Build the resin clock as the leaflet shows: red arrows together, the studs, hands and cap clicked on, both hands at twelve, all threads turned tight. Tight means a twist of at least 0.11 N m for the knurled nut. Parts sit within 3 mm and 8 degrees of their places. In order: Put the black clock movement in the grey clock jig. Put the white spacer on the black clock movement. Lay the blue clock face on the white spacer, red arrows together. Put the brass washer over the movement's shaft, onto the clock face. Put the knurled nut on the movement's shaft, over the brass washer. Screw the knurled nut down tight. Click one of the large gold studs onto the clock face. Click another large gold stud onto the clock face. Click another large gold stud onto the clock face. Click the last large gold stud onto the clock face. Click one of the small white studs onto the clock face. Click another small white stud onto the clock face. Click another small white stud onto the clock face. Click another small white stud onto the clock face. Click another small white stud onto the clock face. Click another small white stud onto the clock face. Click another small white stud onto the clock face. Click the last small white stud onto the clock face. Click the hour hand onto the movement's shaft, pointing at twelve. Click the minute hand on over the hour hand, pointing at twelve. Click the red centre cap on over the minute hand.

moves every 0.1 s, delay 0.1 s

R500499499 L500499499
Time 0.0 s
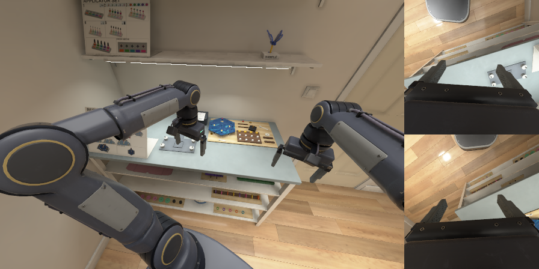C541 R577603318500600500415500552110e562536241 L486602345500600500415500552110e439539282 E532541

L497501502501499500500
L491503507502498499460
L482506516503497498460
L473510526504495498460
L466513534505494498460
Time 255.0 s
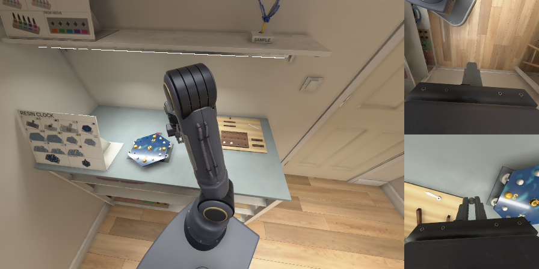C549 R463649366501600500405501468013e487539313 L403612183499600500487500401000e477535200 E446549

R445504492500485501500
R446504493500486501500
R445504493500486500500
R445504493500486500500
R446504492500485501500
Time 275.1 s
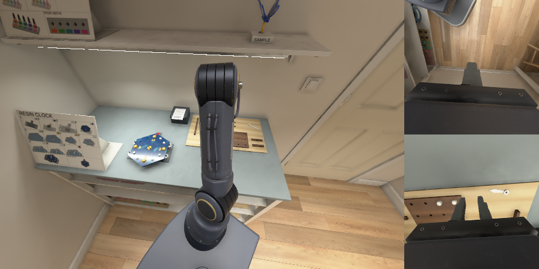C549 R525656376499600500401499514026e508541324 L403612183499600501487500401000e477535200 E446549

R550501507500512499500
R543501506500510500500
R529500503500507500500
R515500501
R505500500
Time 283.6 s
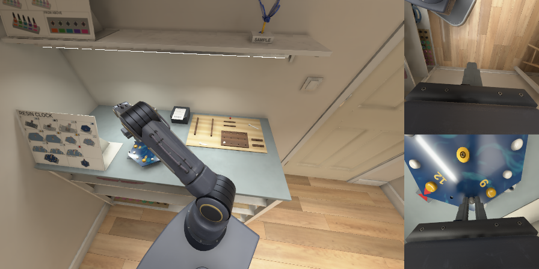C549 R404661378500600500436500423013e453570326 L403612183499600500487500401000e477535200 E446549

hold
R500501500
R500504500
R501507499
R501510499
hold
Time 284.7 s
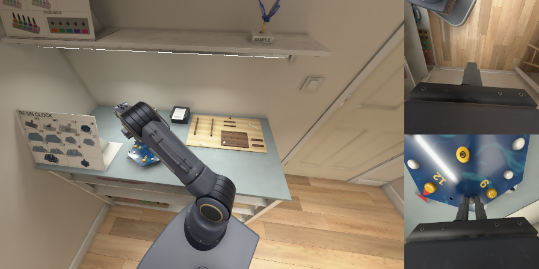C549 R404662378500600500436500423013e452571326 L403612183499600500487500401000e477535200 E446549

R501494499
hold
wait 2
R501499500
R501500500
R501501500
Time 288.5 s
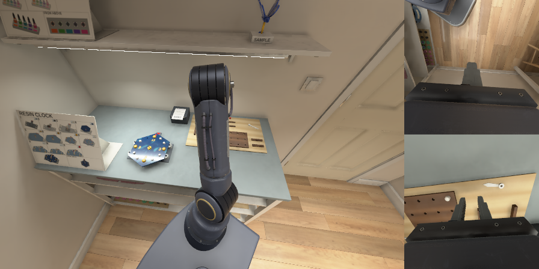C549 R518656380499600500401499517026e503542326 L403612183499600500487500401000e477535200 E446549

R539499499500510499500e505505508
R525500499500507500500
R513500499
hold
hold
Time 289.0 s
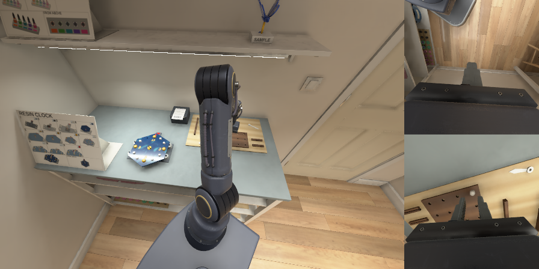C549 R533656380499600500405499530026e507544329 L403612183499600500487500401000e477535200 E446549

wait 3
R499500499
hold
hold
R500499500
hold
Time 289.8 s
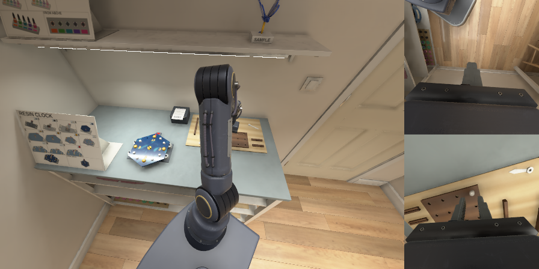C549 R533656380500600500404500530026e507544329 L403612183499600500487500401000e477535200 E446549

R500502499
R499509499
R499515500500501499500
R499518500
R499518499
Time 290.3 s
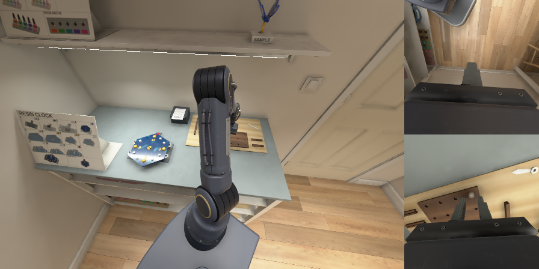C549 R532661380501600500405501530026e506546332 L403612183499600500487500401000e477535200 E446549

R499515499
R500510499
R500504499
R500501499
hold
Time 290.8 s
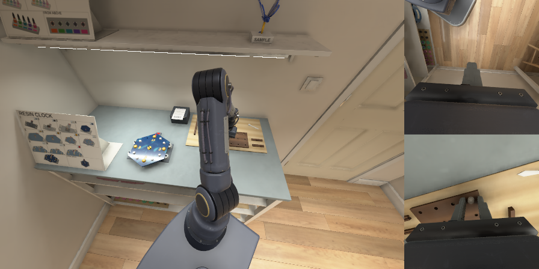C549 R532667380501600500405501530026e505549336 L403612183499600500487500401000e477535200 E446549

hold
R500499499500500500474
hold
hold
hold
hold
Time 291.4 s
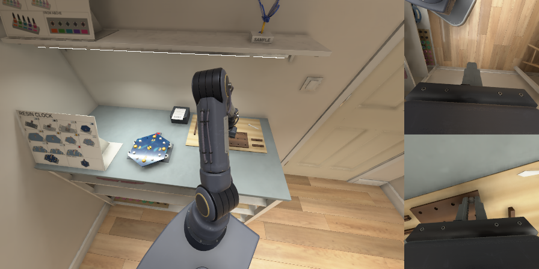C549 R532667380501600500405501530013e505549337 L403612183499600500487500401000e477535200 E446549

hold
R500493499
R499485499
R494477500501498500500
R486472500500496500500
R472476500500493500500
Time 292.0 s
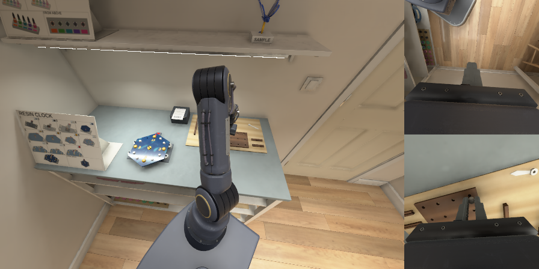C549 R530660380501600500404500529013e505546332 L403612183499600500487500401000e477535200 E446549

R458483501500490500500
R450489502500488500500
R446492502500488500500
R445493502500487500500e480499493
R445492502500487500500
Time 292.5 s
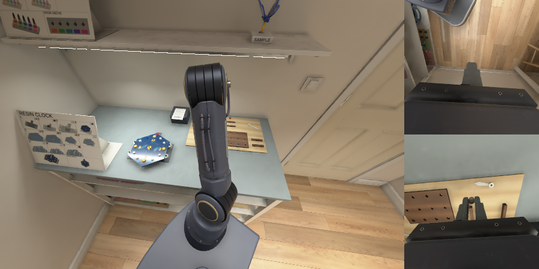C549 R506652381501600500400501509013e501541324 L403612183499600500487500401000e477535200 E446549

R446492502500487500500
R445492502500487501500
R444493502500487501500
R445495502500487500500
R445498502500487500500
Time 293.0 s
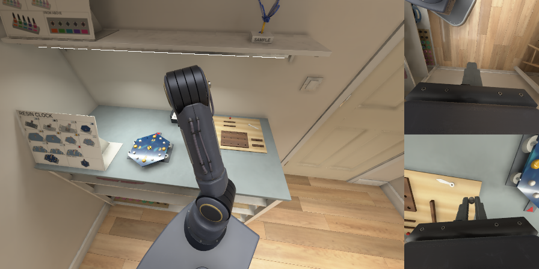C549 R476648383501600501401501485013e490542321 L403612183499600500487500401000e477535200 E446549

R446502502500487501500
R446504502500487501500
R446505502500487500500e469517504
R445505503500487500500e468520504
R446506502500487501500
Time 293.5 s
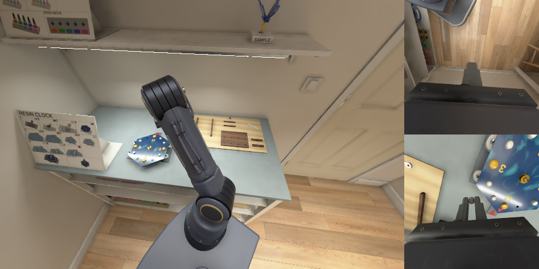C549 R447650384501600500408501461013e475549323 L403612183499600500487500401000e477535200 E446549

R446506502500487501500
R447505502501487501500
R450506502501488500500
R455508502500489500500
R470509501500492501500
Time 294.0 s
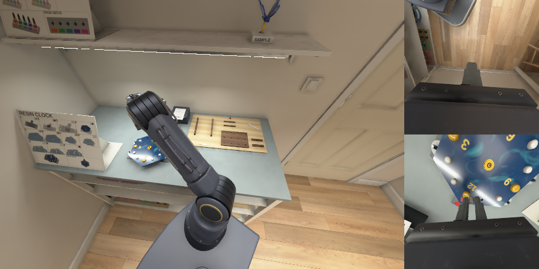C549 R418654385501600501420502440013e460562326 L403612183499600500487500401000e477535200 E446549

R484508501500496501500
R494504500
hold
hold
hold
hold
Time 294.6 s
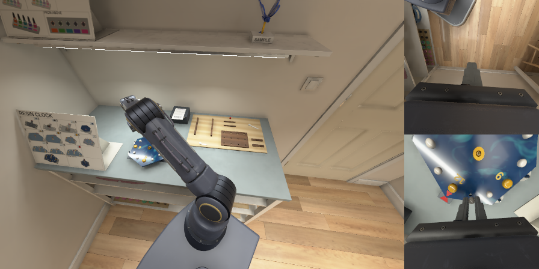C549 R411657386501600500423501436013e456569328 L403612183499600500487500401000e477535200 E446549

hold
R502498500
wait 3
R501502499
R502505498
R503508498
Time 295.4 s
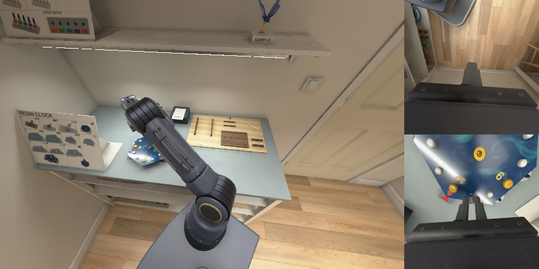C549 R412657386501600501423501436013e456569328 L403612183499600500487500401000e477535200 E446549

R502510499
R502508500
R501505500
hold
hold
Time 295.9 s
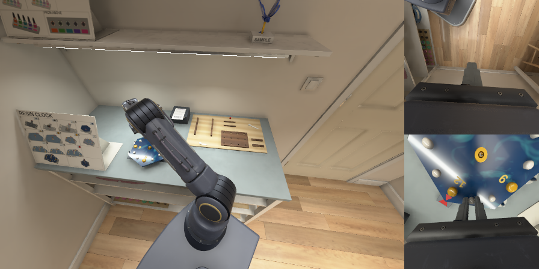C549 R412661385501600500423501436013e455570329 L403612183499600500487500401000e477535200 E446549

hold
R501501499
R501504499
R501506499
R501509499
R501510499
hold
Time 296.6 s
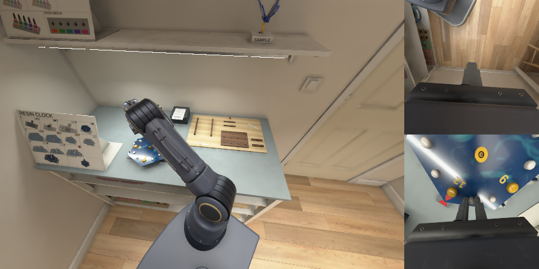C548 R412662386500600501423501436013e455570329 L403612183499600501487500401000e477535200 E446549

R501505499
R501500499
R501497499
R501494499
hold
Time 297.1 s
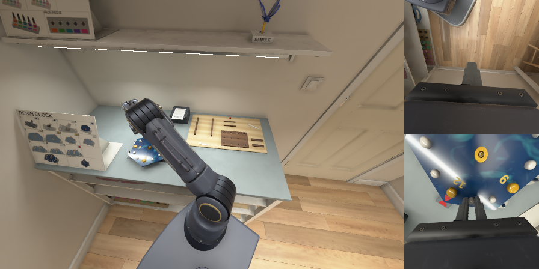C549 R412662385501600500423501436013e455570329 L403612183499600500487500401000e477535200 E446549

hold
R501498500
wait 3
R501499499
R501500500
R501501499
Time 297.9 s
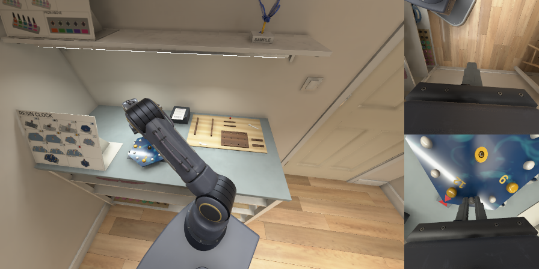C549 R412661385501600501423501436013e456570329 L403612183499600500487500401000e477535200 E446549

R501502499500500500513
hold
hold
hold
R500498500
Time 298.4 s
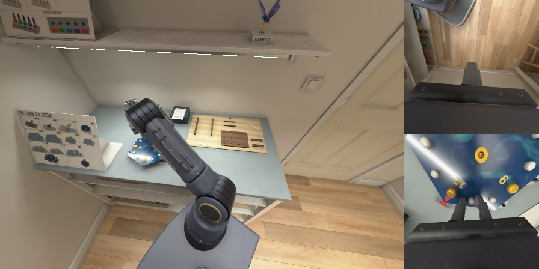C549 R412662385501600501423501436026e455570329 L403612183499600500487500401000e477535200 E446549

R501493500
R503488499500502500500
R510483498500508501500
R519483498500516501500
R530489497500526500500e509482490
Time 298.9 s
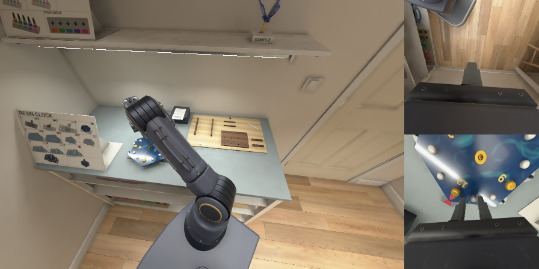C549 R417656385500600501416500446026e459565327 L403612183499600500487500401000e477535200 E446549

R538497497500533500500e508483489
R543500497500537500500
R544501497500537500500
R544501496500537500500
R542501496500537500500
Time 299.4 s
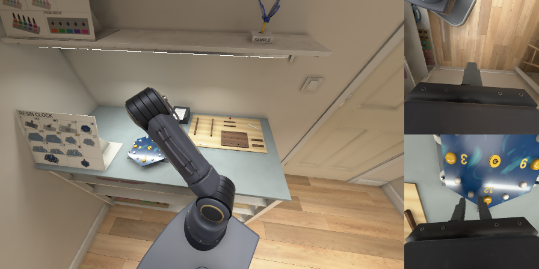C549 R436656384500600501400500503026e463558323 L403612183499600500487500401000e477535200 E446549

R542501496500537500500
R543501497499537500500
R542501497499537500500e504495496
R542501497500537500500
R542502496500537500500
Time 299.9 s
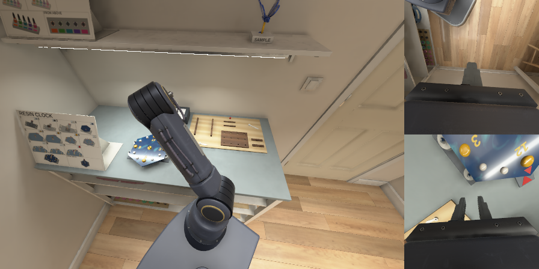C549 R458657383500600500425500567026e468552320 L403612183499600500487500401000e477535200 E446549

R543502496500536500500
R543501497500537499500
R543501497500537499500
R543501496500537500500
R541501496500535500500
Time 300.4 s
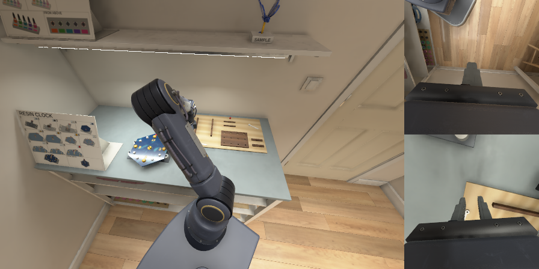C549 R481658381500600500486500599026e470551321 L403612183499600500487500401000e477535200 E446549

R534501497500529500500
R526501498500522500500e498504505
R515500498500513500500e497504503
R506500498e498502501
Re499500500
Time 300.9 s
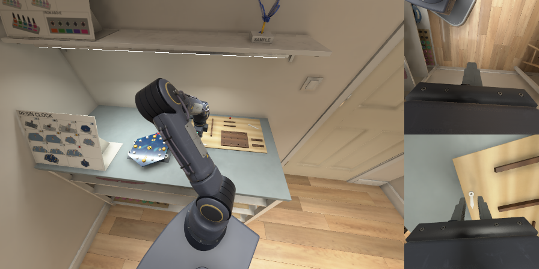C549 R495658380499600500527500596026e471552323 L403612183499600500487500401000e477535200 E446549

R501499500500500499500
R500499500
hold
hold
hold
R500506499
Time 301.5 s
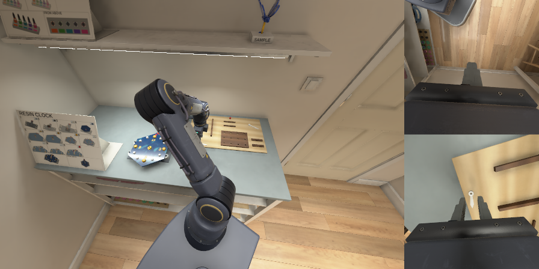C549 R495659380500600500527500596026e470552323 L403612183499600500487500401000e477535200 E446549

R500513499
R500517499500501500500
R500518499
R501517498
R501514499
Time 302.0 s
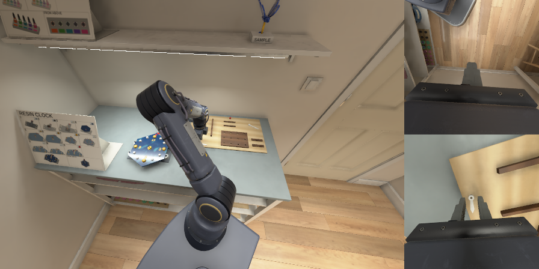C549 R495665380500600500528500596026e470555327 L403612183499600500487500401000e477535200 E446549

R500507499
R500502499
R500500499
hold
R501500499501500501474
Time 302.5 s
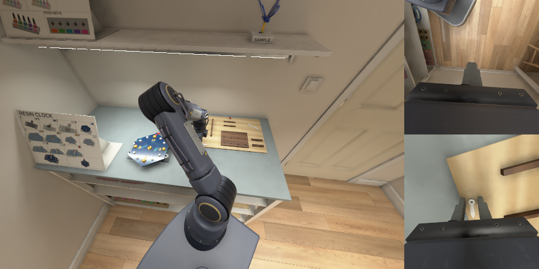C549 R495670380500600500528500596026e469557329 L403612183499600500487500401000e477535200 E446549

hold
R501499499500500500500
hold
R500499500
hold
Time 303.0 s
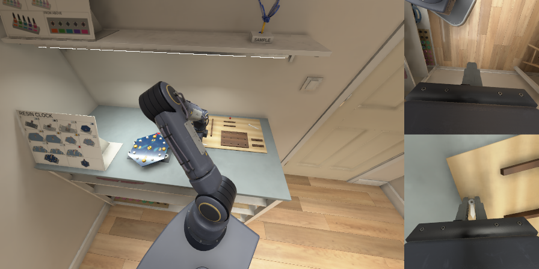C549 R495670380500600500528500596013e470557329 L403612183499600500487500401000e477535200 E446549

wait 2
R500493499
R499486499500499500500
R491479497500493500500
R480476495500486500500
R465480493500476500500
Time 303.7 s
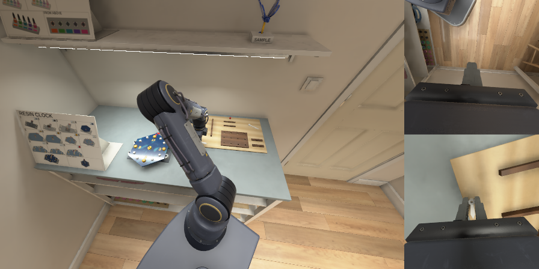C549 R493665380500600500524500597013e470554326 L403612183499600500487500401000e477535200 E446549

R455487491500469500500
R447490490500464500500
R446491489500462500500
R447491489500463500500
R447491490500463501500
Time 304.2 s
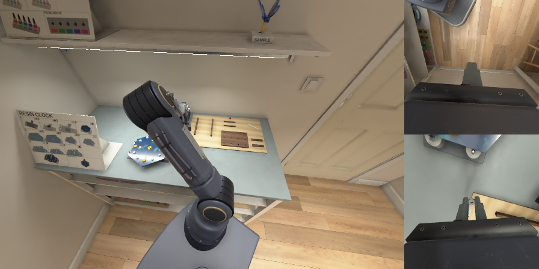C549 R469657375500600500467500594013e468549314 L403612183499600500487500401000e477535200 E446549

R446491490500462501500
R447491490500463500500e490504492
R446491490500463500500e488506494
R448492489500463500500e489507497
R454494491500467501500
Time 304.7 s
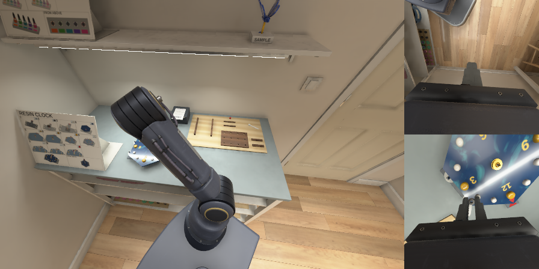C549 R440652370500600500414500551013e463550310 L403612183499600500487500401000e477535200 E446549

R460497492499472501500
R473501495500481500500
R487503497500490500500
R496502498
hold
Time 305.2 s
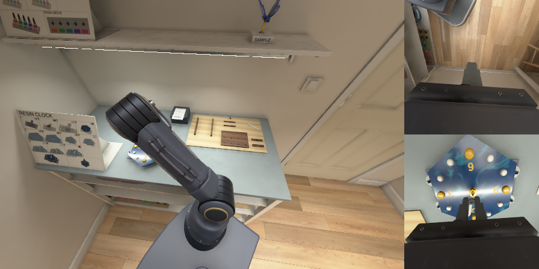C549 R422652366500600500400500509013e459554310 L403612183499600500487500401000e477535200 E446549

hold
hold
R501500500500496500500
R501501500500491500500
R500502499500487501500
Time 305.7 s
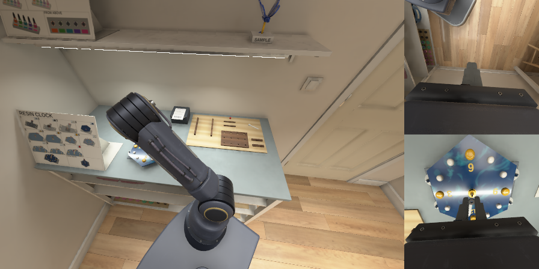C549 R422652366500600500400500505013e459554310 L403612183499600500487500401000e477535200 E446549

R500504498500484501500
R501506498500485500500
R500507499500489500500
R500509499500494500500
R501511499
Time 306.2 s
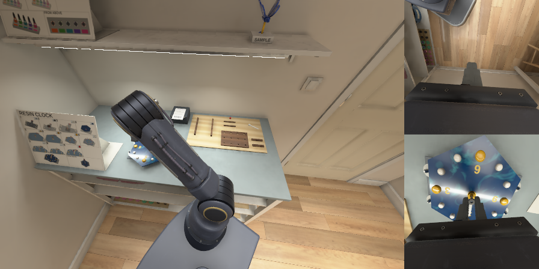C549 R421656366500600499402500481013e460554313 L403612183499600500487500401000e477535200 E446549

R501511499
R501510500
R501506500
hold
hold
R501504500
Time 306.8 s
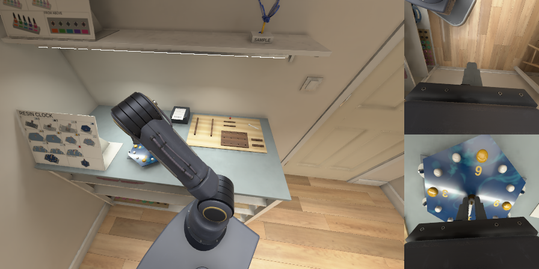C549 R421660366500600499402500481013e459556315 L403612183499600501487500401000e477535200 E446549

R501506500
R501508500
R501509500
R501507500
R501505500
R501500500
R501496500
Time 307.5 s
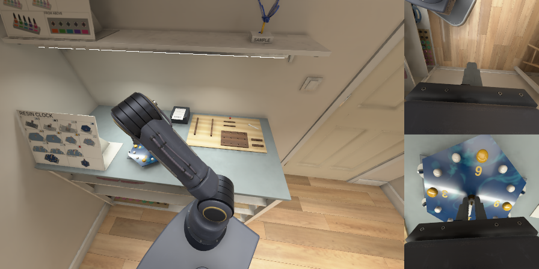C548 R421660366500600500402500481013e458556315 L403612183499600501487500401000e477535200 E446549

R501495500
hold
R501496499
hold
hold
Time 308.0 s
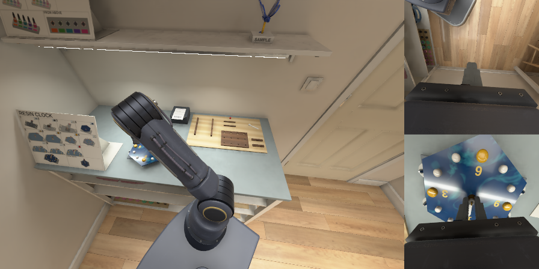C549 R422660366500600499402500481013e459556314 L403612183499600500487500401000e477535200 E446549

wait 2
R501500499
hold
R501500500500500500514
R500499500
hold
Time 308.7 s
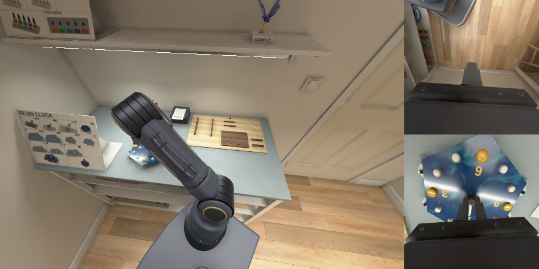C549 R422660366500600499402500481013e459556314 L403612183499600500487500401000e477535200 E446549

hold
hold
R501500499
R501499499
R502494499
R504488500
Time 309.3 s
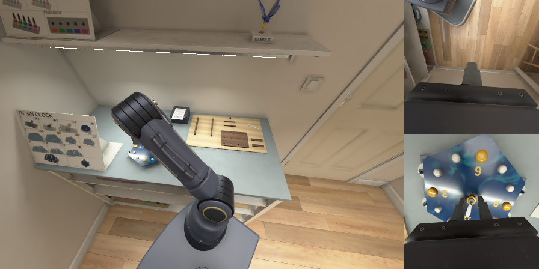C549 R421660366500600499402500481027e459556314 L403612183499600500487500401000e477535200 E446549

R511483503500504500500
R521483507500509500500
R532489511500513500500e513490499
R541496513500517500500e513491502
R544500514500518500500e514493505
